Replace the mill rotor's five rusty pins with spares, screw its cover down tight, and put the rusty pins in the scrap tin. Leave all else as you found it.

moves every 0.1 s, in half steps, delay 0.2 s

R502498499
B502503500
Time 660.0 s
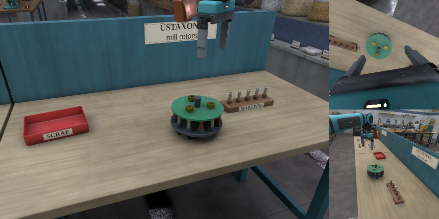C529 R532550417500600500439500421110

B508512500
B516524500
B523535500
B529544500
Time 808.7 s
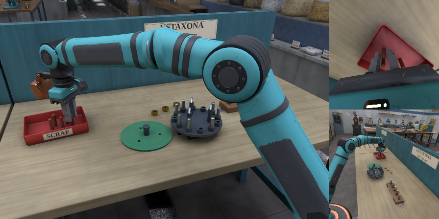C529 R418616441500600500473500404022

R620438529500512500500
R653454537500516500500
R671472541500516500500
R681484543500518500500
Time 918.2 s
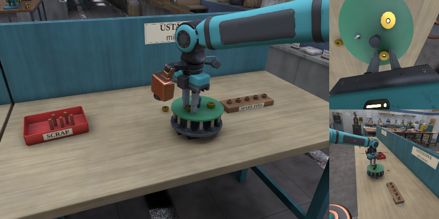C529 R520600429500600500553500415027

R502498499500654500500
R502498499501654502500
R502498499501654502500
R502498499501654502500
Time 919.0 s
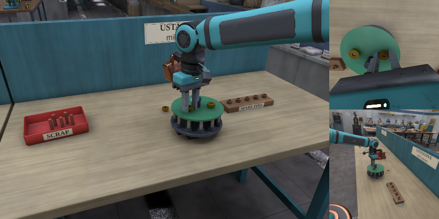C529 R520600429500600500412500452027

R502498499500652500500
R502498499500654500500
R502498499500654500500
R502498499501654502500
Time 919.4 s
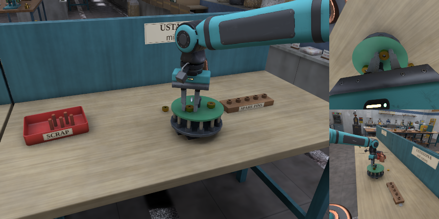C529 R520600429500600500402500521027

R502498499501652502500
R502498499500652500500
R502498499500652500500
R502498499500654500500
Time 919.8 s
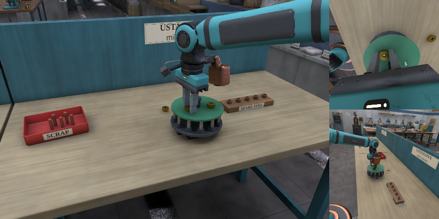C529 R520600429500600500448500586027

R502498499500614500510
R502498499500528500506
R502498499500442500500
R504498500500382500500
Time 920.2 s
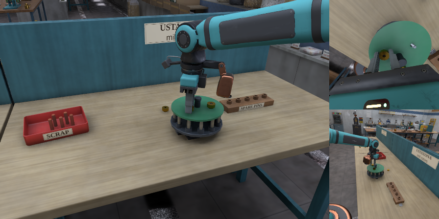C529 R520600429500600500526500597027

R503498501500356500500
R502498499500350500500
R502496499500348500500
R502496499502348499500
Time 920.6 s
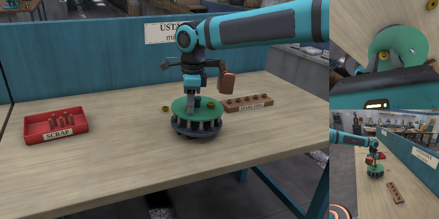C529 R520600429500600500495500600033

R502496499502348499500
R501498497502348499500
R501498497500348500500
R501498497500348500500
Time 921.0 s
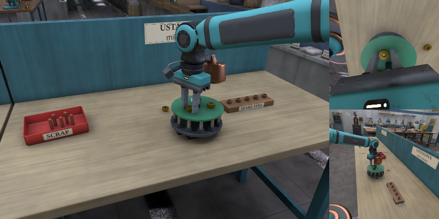C529 R520600429500600500424500565033

R502498499500348500500
R502498499500348500500
R502498499500348500500
R502498499500348500500
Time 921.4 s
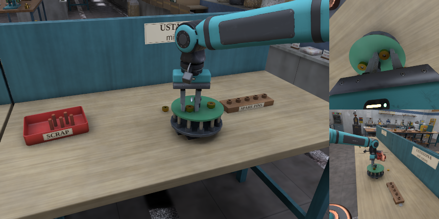C529 R520600429500600500400501490033

R500498500500348500500
R502498499498348501500
R501496497498348501500
R501496497498348501500
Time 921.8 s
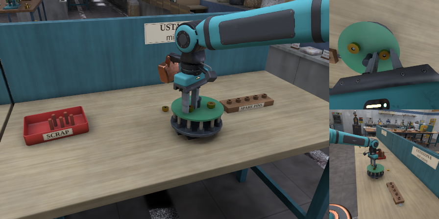C529 R520600429501600501438501421033

R502496499500348500500
R502498499500348500500
R502498499500348500500
R500498500500348500500
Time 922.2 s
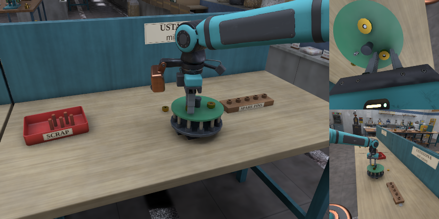C529 R520600429500600500514500401033

R500498500500374500467
R502498499500456500500
R501498497500544500500
R501498497500610500500
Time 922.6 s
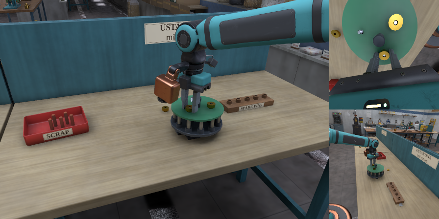C529 R520600429500600500581500441026

R501498497500640500500
R501498497500650500500
R502498499500652500500
R500498500500654500500
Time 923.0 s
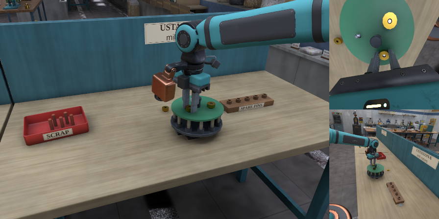C529 R520600429500600501557500418025

R500498500501654502500
R500498500501654502500
R500498500501654502500
R500498500501652502500
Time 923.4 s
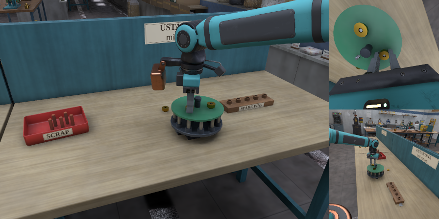C529 R520600429500600500489500401025

R500498500501652502500
R500498500501650502500
R500498500501634502500
R500498500501612502500
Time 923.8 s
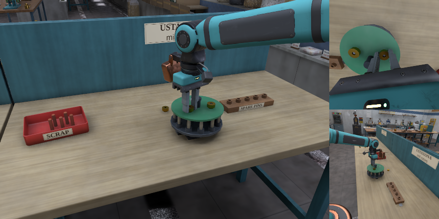C529 R520600429500600500415500448025

R501498502501596502500
R503498501501586502500
R503498501501584502500
R503498501503582501500
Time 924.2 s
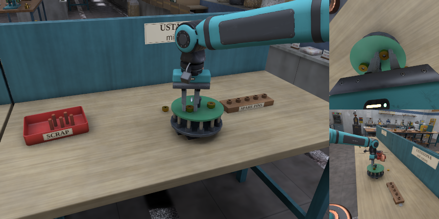C529 R520600429500600500401500511025

R503498501503582501500
R503498501503582501500
R503498501500582500500
R503498501500582500500
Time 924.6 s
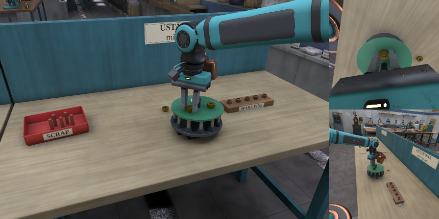C529 R520600429500600500415500553025

R503498501500582500500
R503498501500582500500
R503498501500584500500
R503498501500584500500
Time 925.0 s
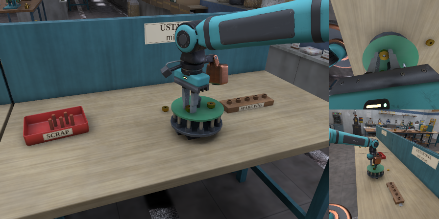C529 R520600429500600500441500581025

R503498501500584500500
R502498499500582500500
R502498499500570500500
R502498499500480500500
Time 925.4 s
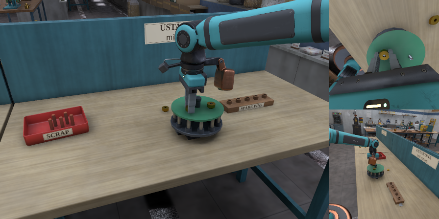C529 R520600429500600500485500599025

hold
hold
hold
hold
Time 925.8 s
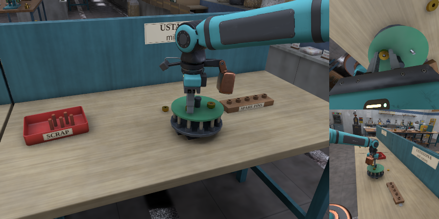C529 R520600429500600500503500600026

R500498500501512502500
R500498500503532501500
R500498500503544501500
R500498500502548499500
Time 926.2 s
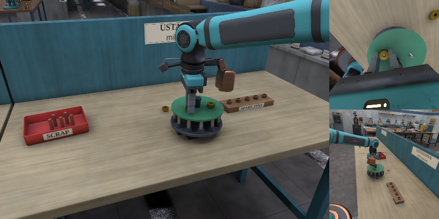C529 R520600429500600500488500599025

R502498499500536500500
hold
hold
hold
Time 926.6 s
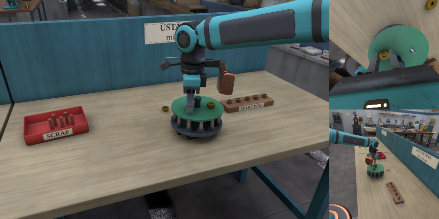C529 R520600429500600500508500600026

hold
R502498499500504500510
hold
hold
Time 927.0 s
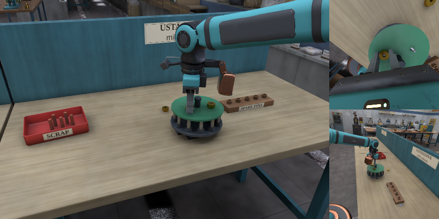C529 R520600429500600500511500599026

hold
R500494500500500500500
R498478501500492500500
R496462506500480500500
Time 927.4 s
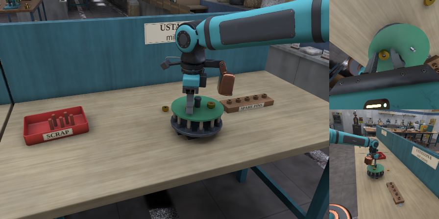C529 R520600429500600500513500599036

R488458529500450500500
R478466554500420500500
R465484581500392500500
R458498595500374500500
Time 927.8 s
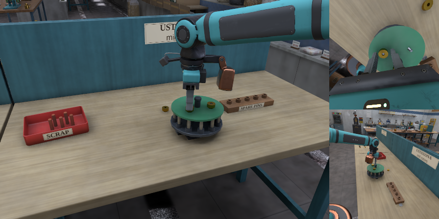C529 R520596430500600500504500600036

R455508601502364499500
R454514604503360501500
R454520604503358501500
R456526603501358502500
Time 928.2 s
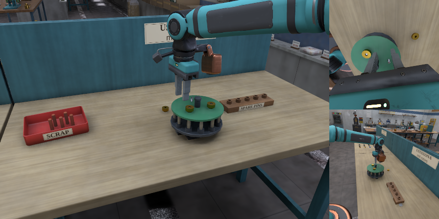C529 R514595443500600500446500584036

R456538599500358500500
R458548593502360499500
R465562581502362499500
R471570566503370501500
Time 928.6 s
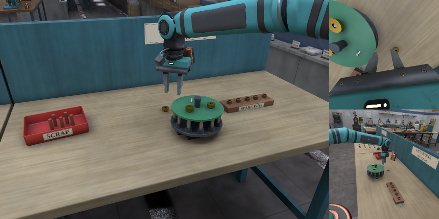C529 R507599459500600500403500525036

R481570543501390502500
R489562523501414502500
R496550509501446502500
R499542503
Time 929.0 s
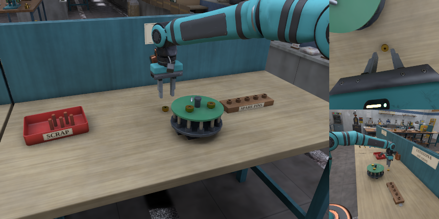C529 R502609471500600500410500456036

R500530500
R499520498
R499508498
hold
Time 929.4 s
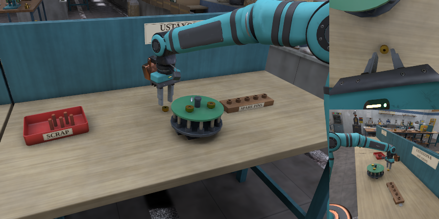C529 R501617472500600500423500436036

R501500497
hold
hold
hold
R501512497
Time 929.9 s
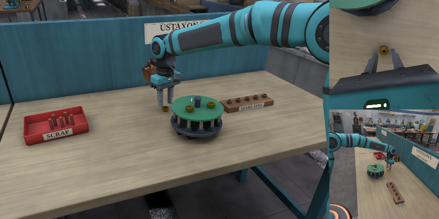C529 R501618472500600500423500436036

R501526497499502498500
R501534497
R501532497
R501520497
R501510497500500500464
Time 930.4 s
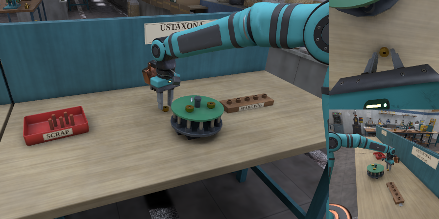C529 R501620472500600500423500437036

hold
hold
hold
R501496497500496500500
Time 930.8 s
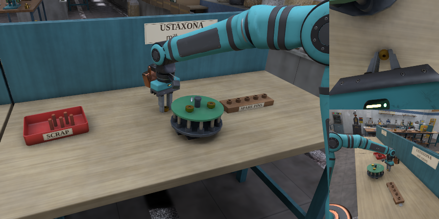C529 R501624472500600500422500437025

R501484497500480500500
R501466497501458502500
R504442494501424502500
R507424492501392502500
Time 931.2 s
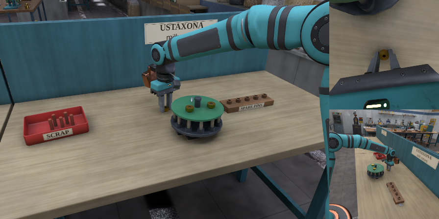C529 R501624472501600500425500434025

R512416485500370500500
R520414478500358500500
R528420470500352500500
R535424462500350500500
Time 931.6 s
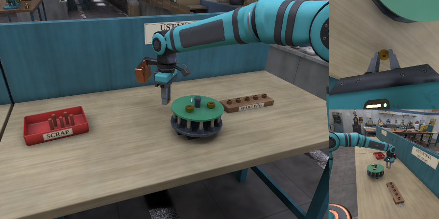C529 R502613471500600500471500404025

R544434453500350500500
R550444448499350498500
R553452442499350498500
R557460440499350498500
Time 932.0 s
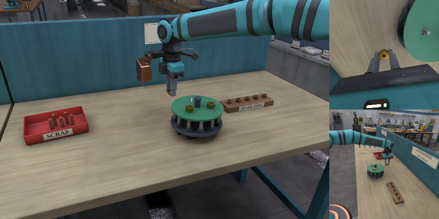C529 R507602465500600500548501412025

R560468436499350498500
R560472436500352500500
R557480440500362500500
R550486448500380500500
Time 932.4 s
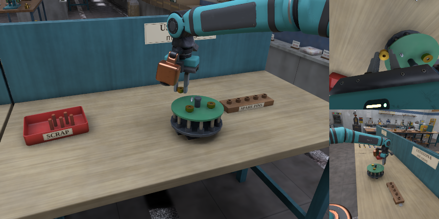C529 R516596456500600500596500473025

R536500461499412498500
R523510475499442498500
R512512487
R504508494500486500500
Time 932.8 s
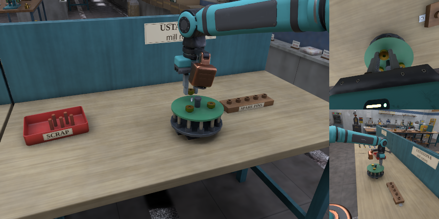C529 R523595449500600500594500534025

hold
R501498497
hold
hold
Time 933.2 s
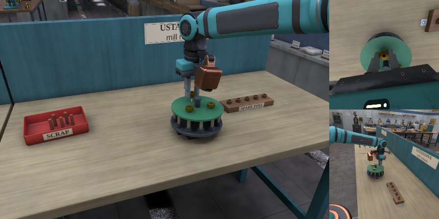C529 R524596448500600500591500542025

hold
R502498499
R502504499
R501510497
R501514497
R501516497
hold
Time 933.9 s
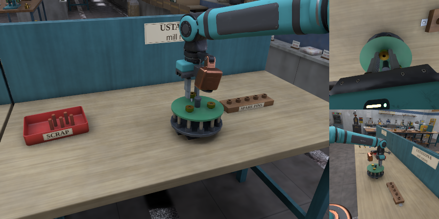C529 R524598448500600500591500542025

hold
hold
R499500498500544500500
R499500498500590500500
